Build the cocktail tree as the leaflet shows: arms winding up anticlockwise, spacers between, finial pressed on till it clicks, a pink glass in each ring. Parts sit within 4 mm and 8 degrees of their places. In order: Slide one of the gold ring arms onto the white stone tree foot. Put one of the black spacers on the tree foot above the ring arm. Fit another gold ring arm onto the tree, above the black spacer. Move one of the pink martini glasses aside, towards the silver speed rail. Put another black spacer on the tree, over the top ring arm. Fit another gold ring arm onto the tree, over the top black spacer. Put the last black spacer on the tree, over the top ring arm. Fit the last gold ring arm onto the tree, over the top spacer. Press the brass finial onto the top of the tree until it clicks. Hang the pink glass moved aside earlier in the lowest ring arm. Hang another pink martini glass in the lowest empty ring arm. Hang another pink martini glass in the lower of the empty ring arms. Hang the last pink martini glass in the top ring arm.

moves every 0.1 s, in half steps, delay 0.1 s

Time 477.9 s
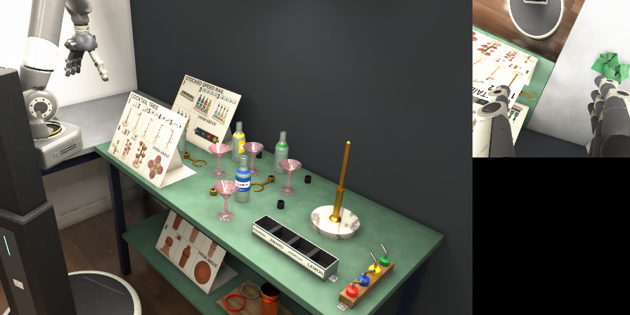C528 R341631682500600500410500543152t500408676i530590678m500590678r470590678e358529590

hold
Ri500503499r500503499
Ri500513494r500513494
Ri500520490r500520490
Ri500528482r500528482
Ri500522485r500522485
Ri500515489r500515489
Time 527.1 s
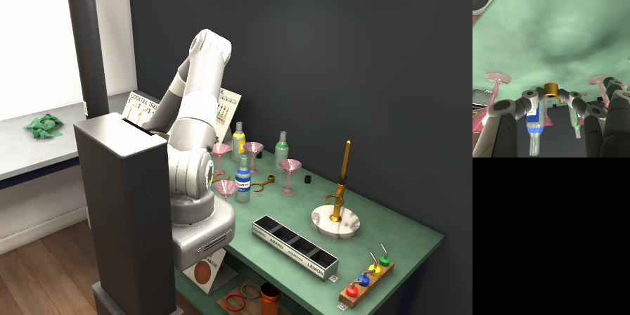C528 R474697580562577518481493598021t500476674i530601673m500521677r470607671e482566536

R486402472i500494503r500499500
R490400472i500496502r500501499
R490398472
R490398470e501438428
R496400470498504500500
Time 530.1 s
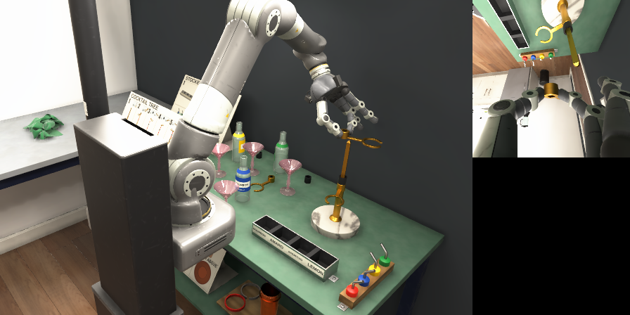C528 R587623532537577448585494552021t500477674i530595676m500521677r470603673e510537487

R527514554
R514526534
R506518516
R500508508
hold
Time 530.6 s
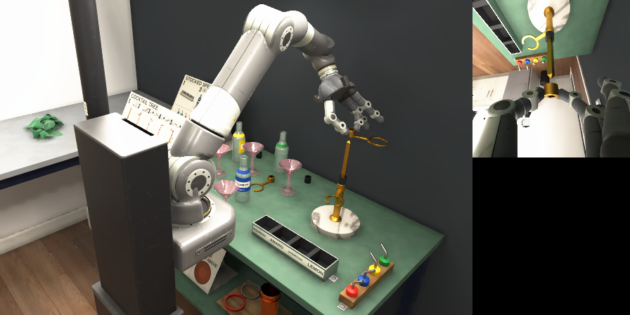C528 R593627543536577447586494550021t500477674i530595676m500521677r470603673e520546497

hold
hold
R500508500498500500500
R500518502496500498500
R502522502
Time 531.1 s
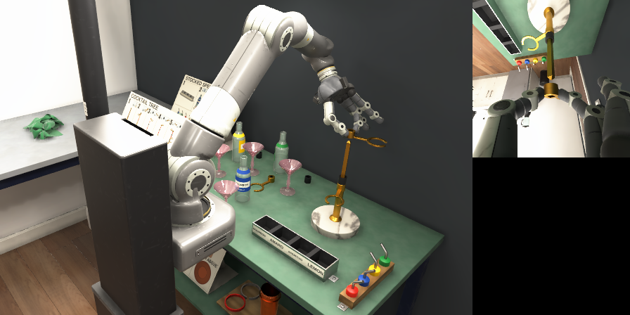C528 R593629543537576447586494551021t500477674i530595676m500521677r470603673e520547498

R500520500498498500500
R500518498
R500520500500500500500
R500524500
R500524500
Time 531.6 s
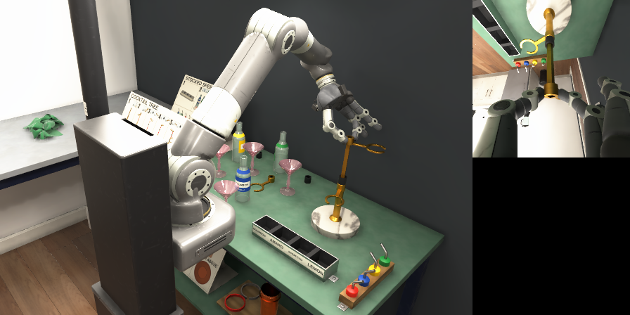C528 R593635543537575446586494551021t500476674i530595676m500521677r470603673e521549499

R500514500
hold
hold
hold
hold
R500524500t500524490i500499500m500462481
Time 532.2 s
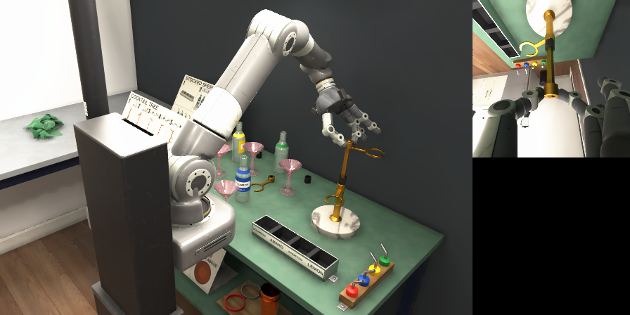C528 R593638543537576446586494551021t500476674i530595676m500521677r470603673e522550500

R500550500t500519493m500469487r500504497
R500566500t500515495m500474490
R500572500t500513495m500477491r500505497e526528510
R500574500t500512496m500480492e528530510
R500572500t500511496m500481493e524530512
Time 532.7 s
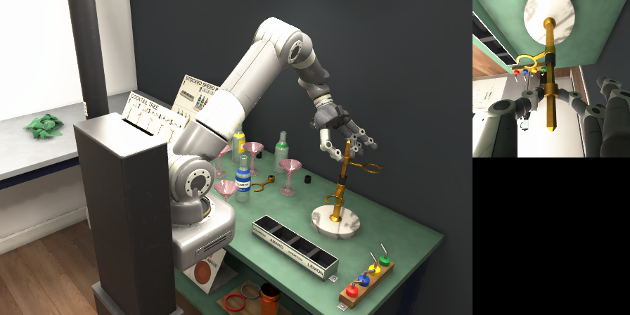C528 R593653543537575446586495551022t500476675i530594676m500521678r470603673e526555502

R500558500t500510497m500483494
R500542500t500508498m500487496
R500522500t500503499m500496499r500499500
Rt500499500m500501500r500499501
Rt500498500m500502500
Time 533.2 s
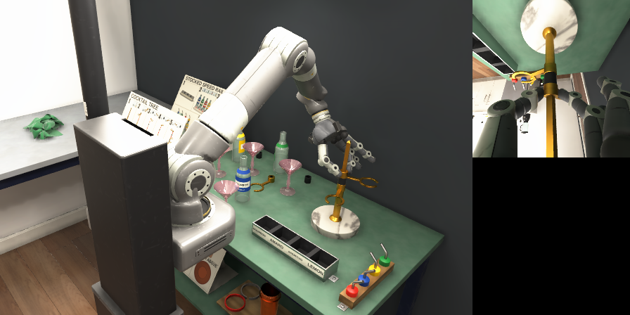C528 R593665543537575446586494551024t500475675i530594676m500522678r470606671e531561505

R500502498t500497500m500503500r500500501
Rt500496500m500504500
Rt500492500i500514493m500508500r500508494
Rt500494500i500520489r500508495
Rr500514489
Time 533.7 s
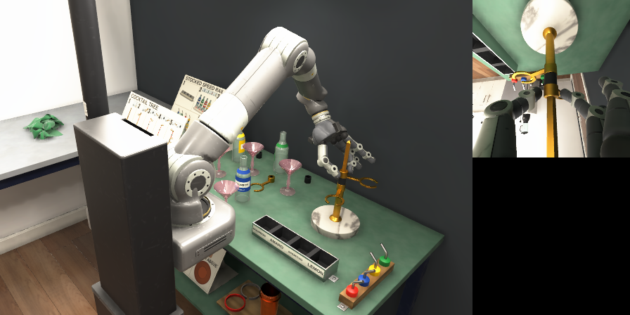C528 R593665543537575446586494551036t500469675i530600673m500529678r470608670e531561505

Ri500515490
Ri500512491r500509492
Ri500510492r500507494
Ri500507495
hold
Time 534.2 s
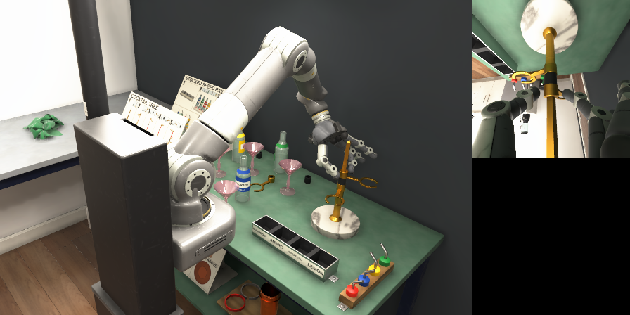C528 R593665543537575446586494551042t500466675i530623658m500532678r470623658e531561505

hold
R490486518
R482472536
R473464550
R469462556502500502500
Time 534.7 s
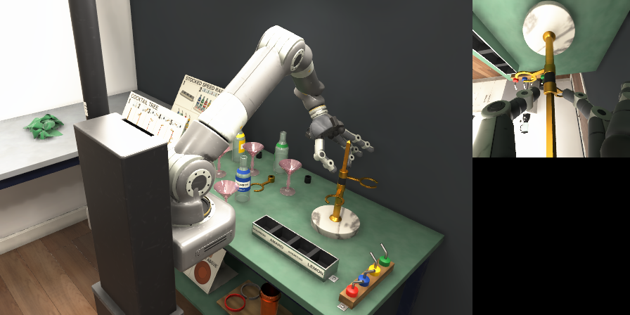C528 R589660550537576446586494551042t500466675i530625657m500532678r470624657e528560508

R463468564508502506500
R455480569516502512500t500495500m500505500e498504508
R447498575526502518500t500487500m500513500
R447510573534502522500t500479500m500521500
R455512559530502522500t500474500m500525500
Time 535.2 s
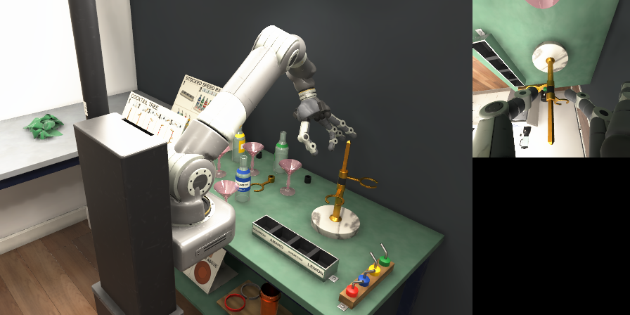C528 R577656568528586458587496549056t500460675i530625657m500539678r470624657e526561510

R465510546524502518500t500477500m500521500
R471510540522502514500
R472510538520502514500t500492500
R472508536520502514500
R472510538520500514500e520506482
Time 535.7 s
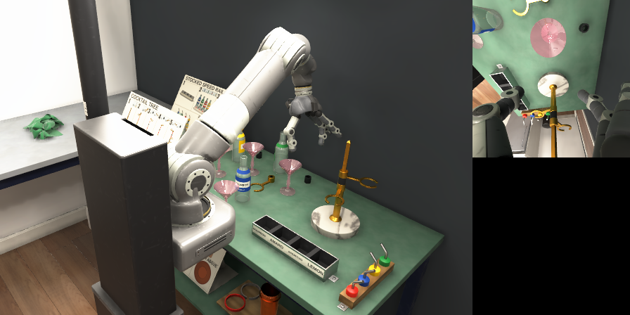C528 R566660582511597479588500547105t500435676i530625657m500563678r470624657e531562507

R470510538520500514500e522510484
R472510536520500514500m500501500
R478520530516500512500
R484530522512500508500
R486534518510500506500
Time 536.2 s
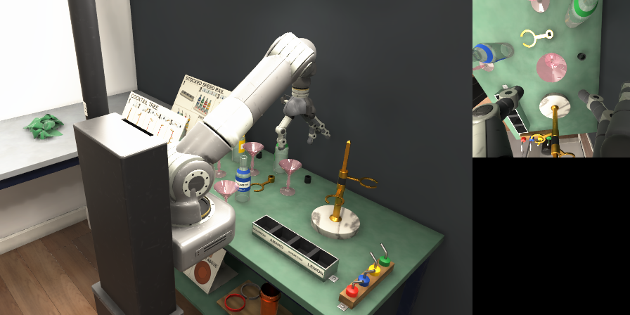C528 R559665591500600494588503548106t500434676i530625657m500564678r470624657e535565505

R486532516508500506500
R490530508506500504500
R496528502
R500526500
R500524500
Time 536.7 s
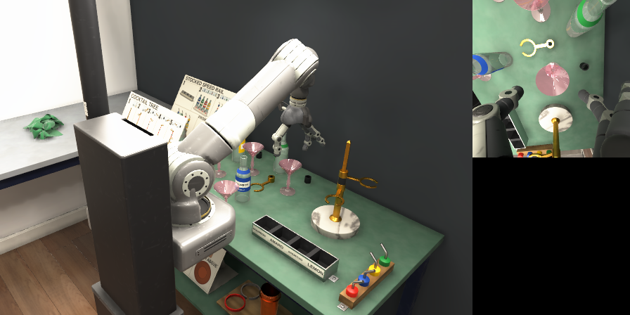C528 R557673593497600498588503548106t500434676i530625657m500564678r470624657e538569505

R498516500
hold
hold
hold
R500520500500500502500
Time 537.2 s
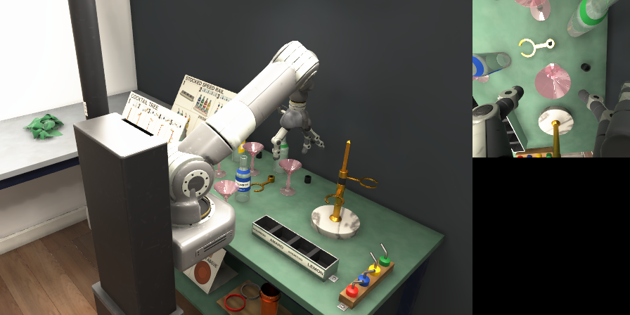C528 R557675593497600498588503548106t500434676i530625657m500564678r470624657e538569505

R500542500e516524502
R500554500502500500500
R498552500t500505500m500496500
R498542500t500512500m500489500
R498532500t500512500m500489500
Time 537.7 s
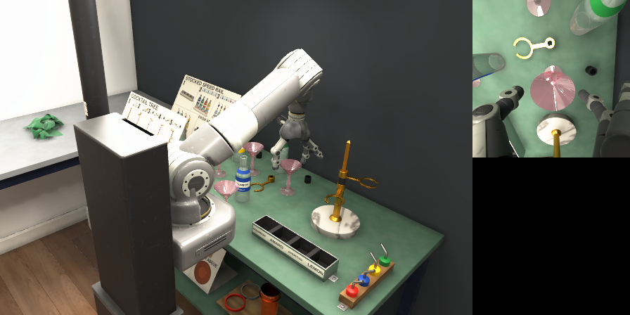C528 R556687593497600498588504548103t500436676i530625657m500562678r470624657e541575507

R500518498m500489500
R500506498t500505500m500489500
Rt500504500m500495500
Rt500505500m500495500
Rm500497500
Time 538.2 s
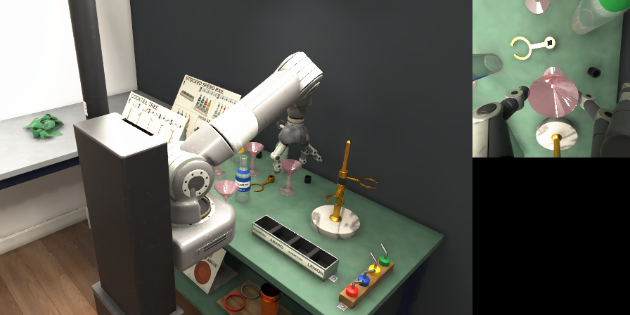C528 R556690593497600499588503548076t500447676i530625657m500547678r470624657e542577508

Rt500504500
Rt500501500m500499500
Rt500503500i500498502m500494499r500498502
R498496498t500506499i500493506m500489498r500493506
R496484488t500508499m500486498
R492474474t500508499i500492506m500488498r500492506
R485474452t500510499i500492506m500487498r500492506
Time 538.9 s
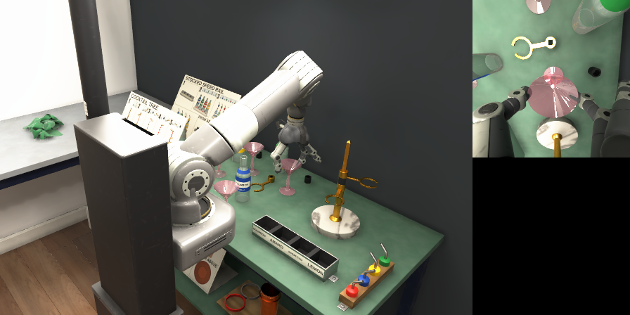C528 R556689592497600499588503548070t500450676i530620662m500544678r470619662e542575506

R477482432i500492506r500492506e503456446
R471492420i500492505r500492505
R471498414i500492505r500492505
R473504420i500492505r500492505
R477512430t500508499i500492505r500492505
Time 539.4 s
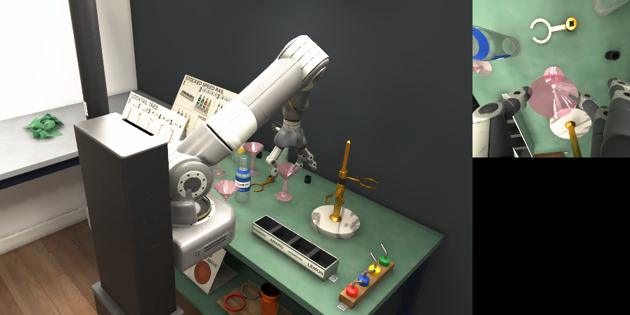C528 R550685573497600499588503548069t500451676i530608670m500544678r470608670e541562492

R483522450i500493504r500492504
R490526472t500506500i500497501m500490499r500496502
R494518488t500502500i500502499m500497500r500502499
Rt500499500i500505497m500501500r500506497
Rt500498500m500502500
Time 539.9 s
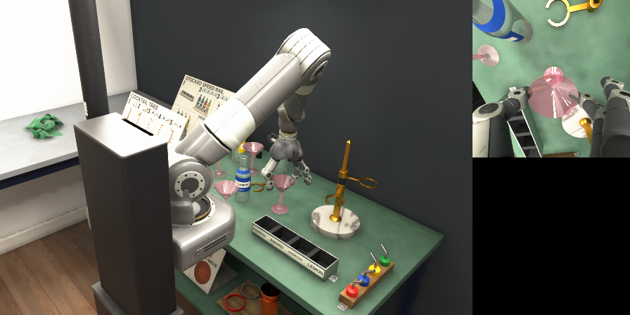C528 R545690562497600499588503548070t500451676i530600674m500544678r470600674e540558486

Rt500497500i500502499m500503500
Rt500495500m500503500
Rt500487500i500510494m500514500r500510493
Rt500485500i500514490m500517500r500514490
Ri500513491m500514500r500515489
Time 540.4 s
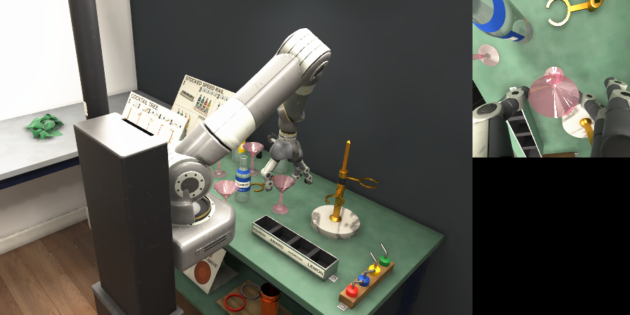C528 R545690561497600499588503548081t500446676i530606671m500550678r470606671e540558486

Ri500511491r500512491
Ri500508494m500502500r500508494
Rt500499500
Ri500504496r500502498
hold
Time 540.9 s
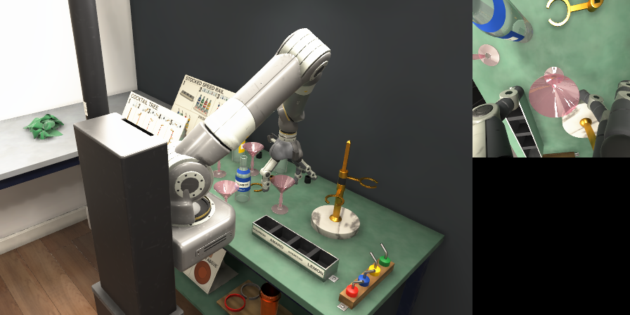C528 R545690561497600499588503548106t500434676i530622659m500564678r470624658e540558486

hold
Rr500503497
hold
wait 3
R502476502500502500500r500504496
R506450506502506500500t500504500m500496500r500503497e492482480
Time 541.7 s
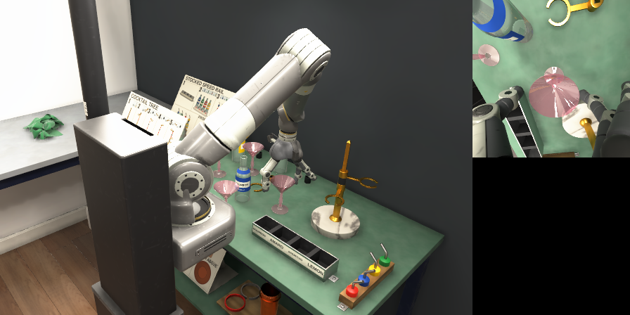C528 R546688562497600499588503547106t500434676i530625657m500564678r470622660e539557486

R514434520506516500500t500512500m500488500
R524434538508530502500m500488500
R535452558512542500500t500509500m500488500
R543476573516552498500t500505500m500488500
R545500577518558496500t500504500m500488500
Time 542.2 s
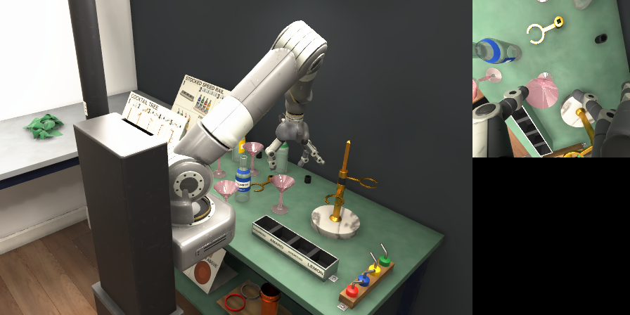C528 R553674574498600509599500517080t500445676i530625657m500549678r470621660e537554485

R545518577520558494500t500505500m500488500e502520538
R543530577518556492500t500511500m500488500e497524548
R543540577518558490500t500512500m500490500e487526564
R543546579516558486500t500512500m500495500e477528576
R541550577514554486500t500512500m500497500
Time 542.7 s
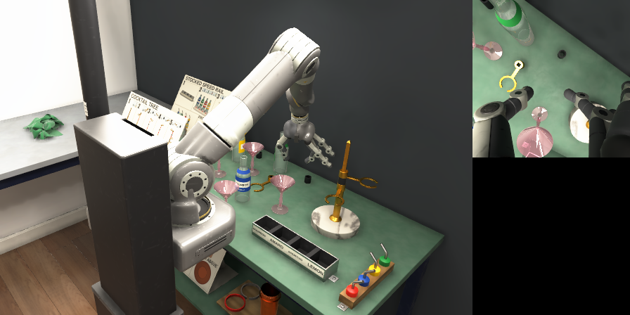C528 R565682594512597521594496466055t500455676i530625657m500534678r470621660e536560497

R539558567512544488500t500502499i500499501m500496499r500503497
R537568554508534488500t500503499i500495504m500491498r500501499
R530564536504520492500t500501500i500501500m500499500r500504496
R518552522504508496500t500504500i500500501m500497500r500504497
R510530508t500502500i500503498m500504501r500505496
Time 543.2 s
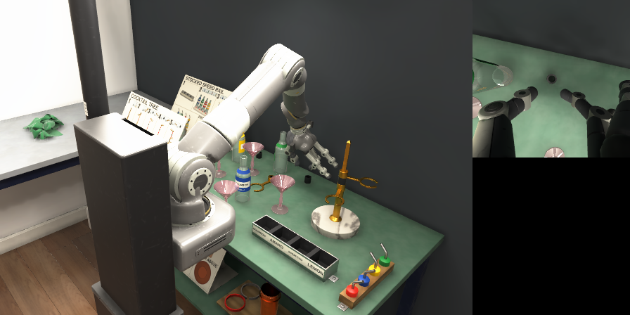C528 R575698609526594521577492437043t500462675i530623658m500528677r470620661e532574517

Ri500500499m500499500
Rt500503500m500503500
hold
R502504500i500501499r500502498
R508520504498500498500i500500501
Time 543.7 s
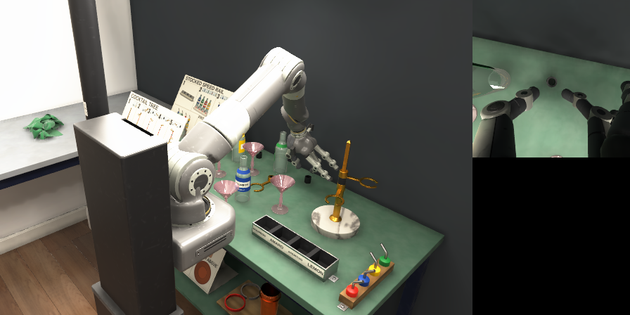C528 R575700609527594522577493437041t500466675i530624657m500531678r470623659e532576519

R512538510
R514548514i500500501
R516548512t500503500m500497500r500502498
R514542508t500511500m500489500
R510532506502498498500e510530508
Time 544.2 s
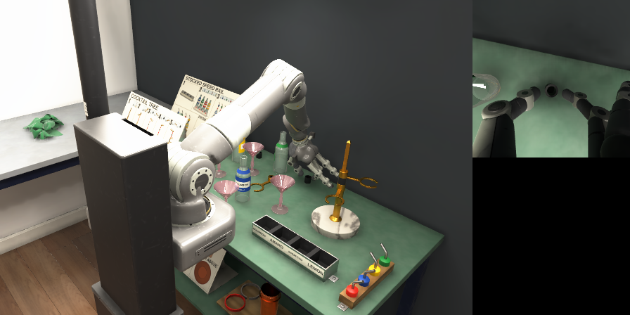C528 R579712612528594521577491437036t500469675i530623658m500528678r470622659e534587524

R504516504t500511500m500489500
R502506500500500500500t500504499i500501499m500493498r500502498
Rt500512496i500498502m500481492r500499501
Rt500520491i500494505m500469484r500495504
Rt500522491i500491507m500468484r500492506
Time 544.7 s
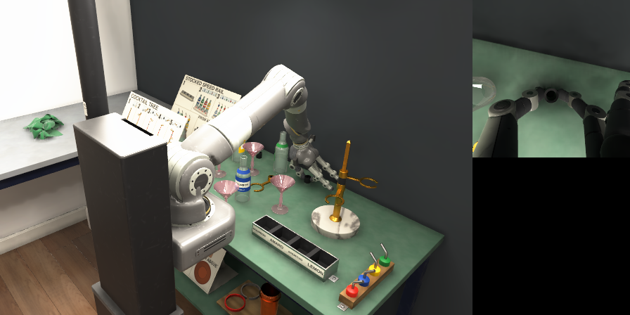C528 R580714613528593522578492438020t500476675i530622660m500520677r470621661e535589524

R502504496t500523491i500491507m500468485r500491507
R500500496t500522491i500494505r500492506
R494482490i500497502r500492505
R490456484500498500500t500519492i500498501m500471487r500494504
R490430476500494498500t500514495i500497502m500479492r500494504
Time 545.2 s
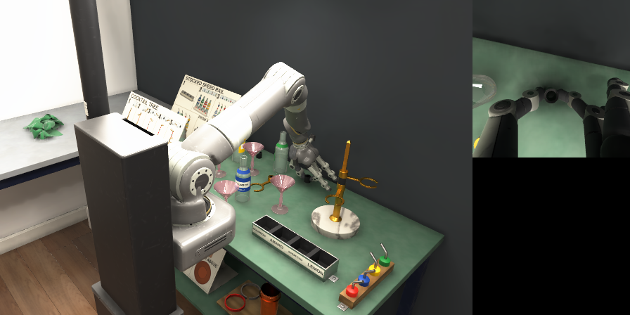C528 R579709611528593522578492438019t500477675i530609670m500520677r470607670e534584522

R492420466498488500500t500510497i500495503m500484495r500493504
R501416458498480502500t500511496m500482494r500496502
R511414448500476502500t500514495i500498501m500478492r500499500e523436418
R515412442500472500500t500517494i500498501m500475490r500499500e525440408
R517410440500468500500t500519493m500472488r500497501
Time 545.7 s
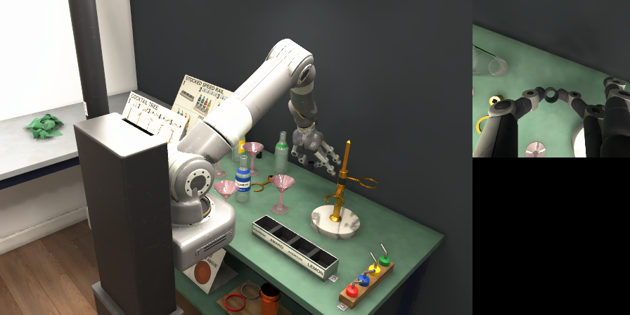C528 R579689601525593527587491451020t500477675i530604672m500520677r470602673e535569508

R517410440498468502500t500521491i500498501m500469485r500496502
R519412440498468502500t500522491i500498501m500467484r500496502
R519412440500468502500i500498501r500496502
R519410440500468502500i500498501
R519410440498468502500e507480414
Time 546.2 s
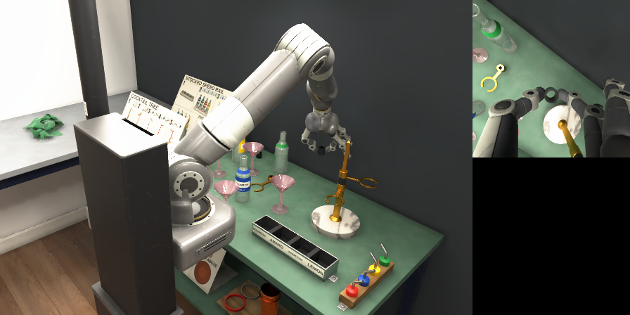C528 R584664584516593533597490480019t500477675i530602674m500520677r470597676e539555483

R519412440498468502500e505486418
R519412440500470502500
R519410440500468502500i500498501r500498500
R519412438500466502500
R523418434500464502500
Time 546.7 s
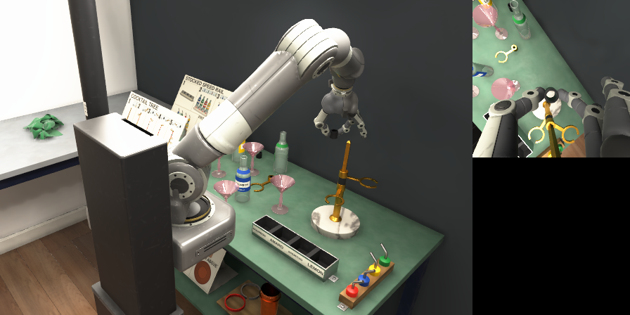C528 R588639568506593536599490510019t500477675i530600674m500520677r470594676e538549462

R525428424500460502500e507508444
R527438416500456502500e513514446
R529458410498452502500e517520452
R527480412498452502500
R521504434500464502500
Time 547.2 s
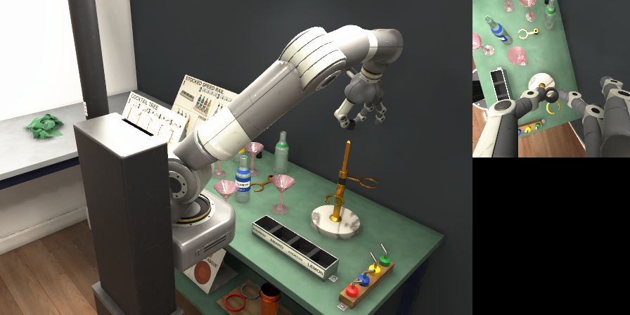C528 R595623545492593535587490549019t500477675i530599675m500520677r470594676e538550446

R515518458500476502500
R506516478498488502500
R502508490498496502500
R500502496500498500500t500517494i500498500m500474489r500499501
Rt500511496i500497501m500483493r500497502
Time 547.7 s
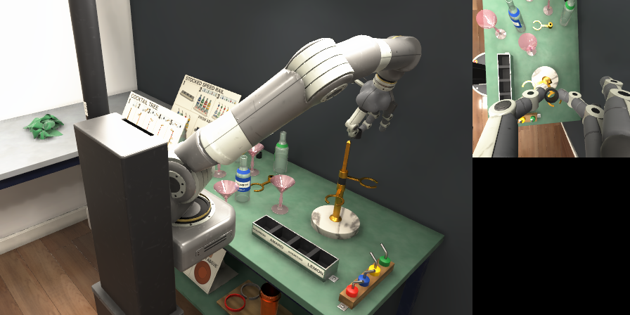C528 R597626537485593533578491562019t500477675i530599675m500520677r470594676e541554441

Rt500509497i500497501m500486495r500498501
Ri500496501r500499500
R498500502t500508497i500497501m500487495r500501499
R494504510498500502500t500507497m500489496r500502499
R488508516t500506498i500501500m500490497
R486510518498500502500t500506498m500491497
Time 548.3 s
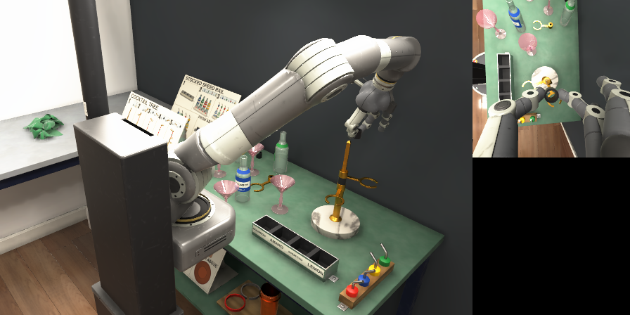C528 R597626538485593532578491562021t500477675i530594677m500521677r470593677e542554442

R486508516t500505499m500492498r500501500
R490508510
R496510506m500493498
R498514504
R500520502r500501500
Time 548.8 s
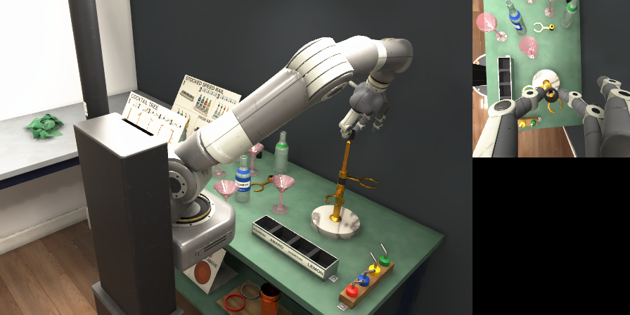C528 R594629541484594531578492562021t500476676i530595676m500521678r470594676e542555444

R500522500t500505498i500501499
R500522500r500501499
R500522500
R500526500
R500534500e514516494
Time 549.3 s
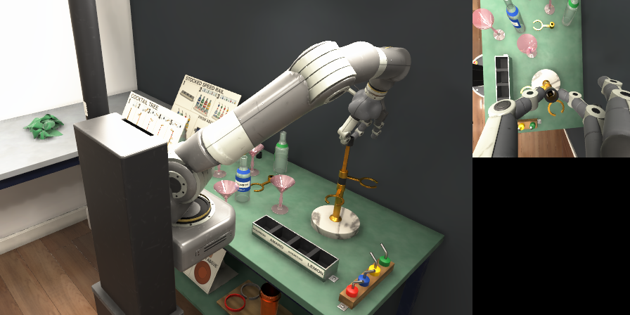C528 R594636541484594531578492562021t500476675i530595676m500521678r470595676e544557444

R500542500i500502500m500494498r500502499
R500552500500500500500
R498558500
R500560500
R500558500
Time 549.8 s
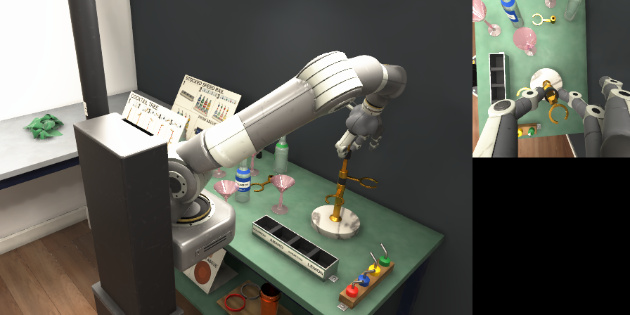C528 R594648541484594531578493562022t500476675i530598675m500521678r470597675e548561443

R500546498
R500532498t500503499i500500499m500495498e512518494
R500516500t500501500i500500499m500498500
Rt500499500i500501500m500501500
Rt500498500i500501500m500502500
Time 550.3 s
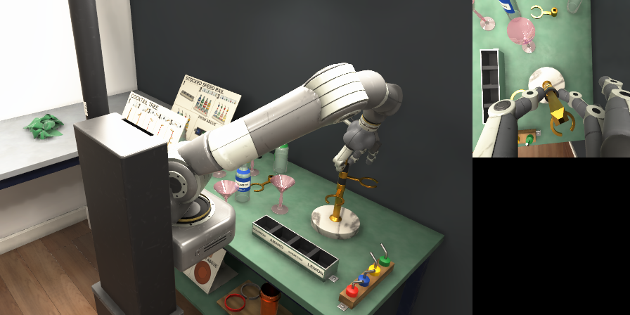C528 R594659541484594531578493562022t500476675i530597675m500522678r470597675e551566442

Rt500496500m500503500
Rt500495500m500504500
Rt500492500i500513493m500508500r500513493
Ri500517490r500517491
Ri500516490r500516490
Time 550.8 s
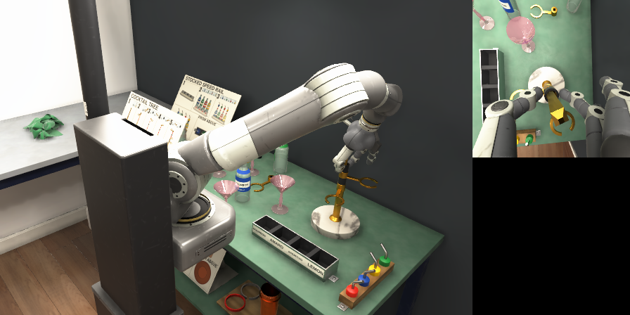C528 R594659541484594531578493562035t500470675i530604672m500528678r470603672e551566442

Ri500511492r500514490
Ri500510492r500512491
Ri500508493
Ri500506494r500505496
hold
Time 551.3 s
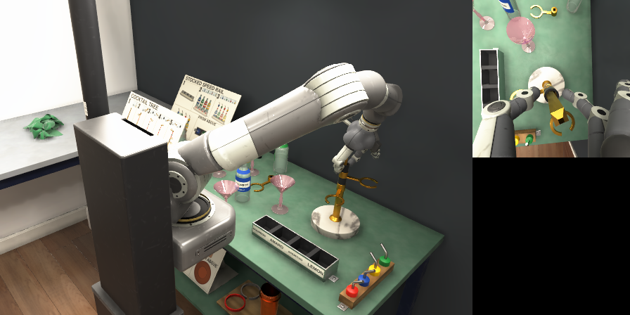C528 R594659541484594531578493562041t500466675i530621660m500531678r470623659e551566442

hold
R488486514r500502498
R474472530r500502498
R461464544500496500500i500501500
R457464551498490498500m500501500
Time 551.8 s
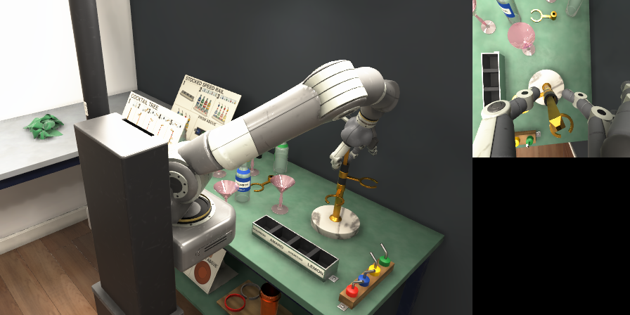C528 R591656545484594531578493562041t500466675i530624657m500531678r470623659e550564444

R457478557496476494500r500503497
R457494559494460492500
R463512554492450490500e513516562
R471524546492446486500e515522558
R473530540494444484500
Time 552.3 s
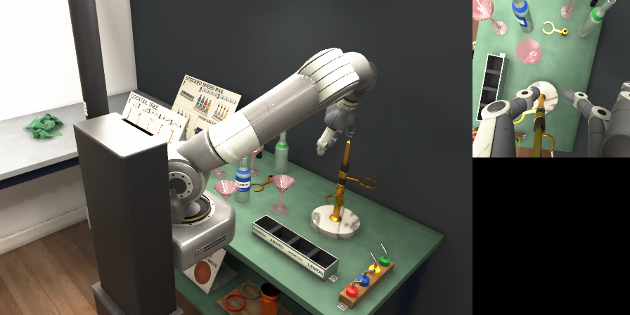C528 R579652559482596522556492582042t500466675i530625657m500532678r470623659e550563458

R472530538496444486500
R473530540498444484500
R474530540500444484500
R472530538502444484500
R472530538504442484500e504516530
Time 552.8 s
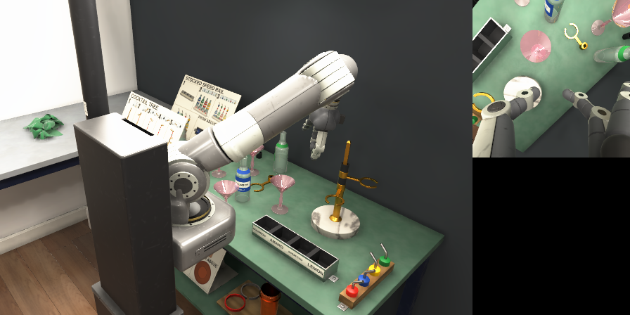C528 R571662571488599510498490599042t500466675i530625657m500532678r470623659e551568474

R472530538506442486500e506518526
R474530538508444486500e504516522
R474530538508444486500e504516518
R472530538510444486500e508520516
R472530538512444488500
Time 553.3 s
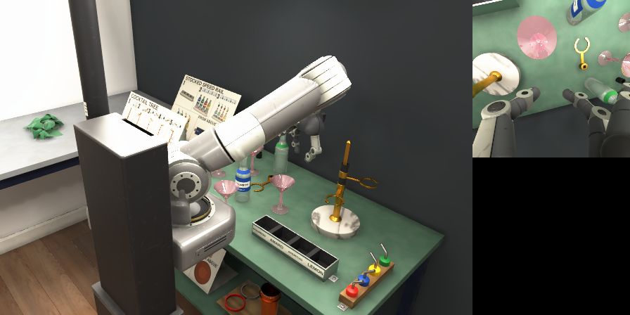C528 R564670582496599512443488581042t500466675i530625657m500532678r470623659e553573481

R474530536512444490500
R476530536514444492500
R474530538516442494500
R474530536516442496500e520544504
R476530536516444496500e522552504
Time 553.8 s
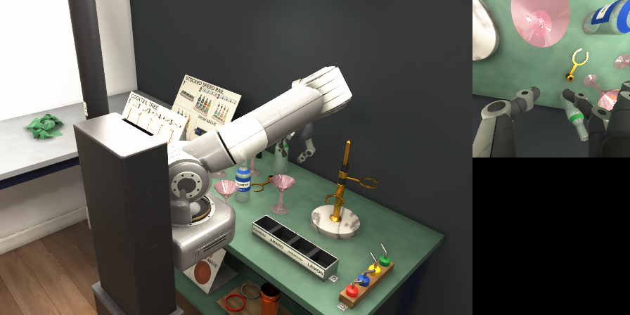C528 R556679593494597522408486536042t500466675i530625657m500532678r470623659e557582484

R478532538516444498500
R476536538516444500500
R473550540514450502500
R473564540512462502500
R478564532508478500500
